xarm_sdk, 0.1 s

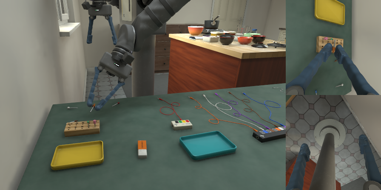R 290 178 211, 0 0 -100, 78 -62 0, 124. L 413 587 78, 60 32 -73, 80 -29 53, 8. Camera 486 1138 336, -36 -85 -39, -92 39 1
right.set_servo_cartesian([290.2, 177.9, 210.5, -179.9, 0.0, 51.4])
right.set_gripper_position(850)
left.set_servo_cartesian([412.6, 587.0, 77.7, 144.1, -25.2, 87.2])
left.set_gripper_position(56)

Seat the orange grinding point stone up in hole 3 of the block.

right.set_servo_cartesian([290.3, 177.9, 210.5, -180.0, 0.0, 51.4])
left.set_servo_cartesian([426.5, 594.0, 78.3, 142.6, -3.2, 109.1])
left.set_gripper_position(59)
